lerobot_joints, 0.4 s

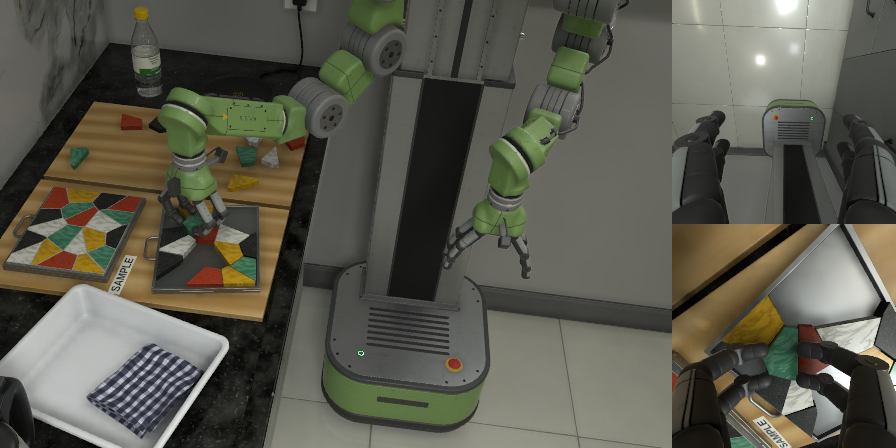R joints 44 -5 48 71 117 152 12, 383 -488 33, 0 0 -100, 49 87 0, 26, tips 19 -22 130, 18 20 130, -18 20 130, -18 -22 131. L joints -22 -36 70 77 123 144 -125, 381 76 26, 0 0 -100, 0 -100 0, 126, tips 18 74 147, 18 -74 147, -18 -74 147, -18 74 147. Torso joints 712. Base. Camera 1406 -172 978, -75 -3 -66, -10 99 7
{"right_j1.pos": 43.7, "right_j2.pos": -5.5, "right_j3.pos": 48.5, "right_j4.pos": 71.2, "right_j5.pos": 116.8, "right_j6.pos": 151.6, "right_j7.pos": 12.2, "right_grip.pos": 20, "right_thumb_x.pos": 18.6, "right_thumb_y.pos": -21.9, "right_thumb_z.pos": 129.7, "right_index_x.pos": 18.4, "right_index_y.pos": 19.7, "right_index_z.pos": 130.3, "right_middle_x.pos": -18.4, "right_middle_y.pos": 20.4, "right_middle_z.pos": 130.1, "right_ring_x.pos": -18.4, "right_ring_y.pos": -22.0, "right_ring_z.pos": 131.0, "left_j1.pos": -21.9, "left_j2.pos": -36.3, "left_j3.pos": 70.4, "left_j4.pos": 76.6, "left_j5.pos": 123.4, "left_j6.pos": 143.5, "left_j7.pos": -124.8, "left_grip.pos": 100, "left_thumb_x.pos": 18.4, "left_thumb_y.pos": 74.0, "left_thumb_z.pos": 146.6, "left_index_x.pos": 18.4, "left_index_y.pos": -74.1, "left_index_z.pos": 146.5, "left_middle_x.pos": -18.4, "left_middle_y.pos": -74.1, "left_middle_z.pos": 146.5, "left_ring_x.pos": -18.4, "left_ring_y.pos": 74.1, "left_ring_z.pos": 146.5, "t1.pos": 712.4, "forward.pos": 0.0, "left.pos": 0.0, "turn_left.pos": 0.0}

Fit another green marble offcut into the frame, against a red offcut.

{"right_j1.pos": 43.7, "right_j2.pos": -5.4, "right_j3.pos": 47.8, "right_j4.pos": 71.6, "right_j5.pos": 117.2, "right_j6.pos": 151.0, "right_j7.pos": 12.7, "right_grip.pos": 23, "right_thumb_x.pos": 18.6, "right_thumb_y.pos": -23.8, "right_thumb_z.pos": 130.0, "right_index_x.pos": 18.4, "right_index_y.pos": 21.8, "right_index_z.pos": 130.5, "right_middle_x.pos": -18.4, "right_middle_y.pos": 21.4, "right_middle_z.pos": 130.1, "right_ring_x.pos": -18.4, "right_ring_y.pos": -24.0, "right_ring_z.pos": 131.1, "left_j1.pos": -21.9, "left_j2.pos": -36.3, "left_j3.pos": 70.4, "left_j4.pos": 76.6, "left_j5.pos": 123.4, "left_j6.pos": 143.5, "left_j7.pos": -124.8, "left_grip.pos": 100, "left_thumb_x.pos": 18.4, "left_thumb_y.pos": 74.0, "left_thumb_z.pos": 146.6, "left_index_x.pos": 18.4, "left_index_y.pos": -74.1, "left_index_z.pos": 146.5, "left_middle_x.pos": -18.4, "left_middle_y.pos": -74.1, "left_middle_z.pos": 146.5, "left_ring_x.pos": -18.4, "left_ring_y.pos": 74.1, "left_ring_z.pos": 146.5, "t1.pos": 712.4, "forward.pos": 0.0, "left.pos": -0.2, "turn_left.pos": 0.0}
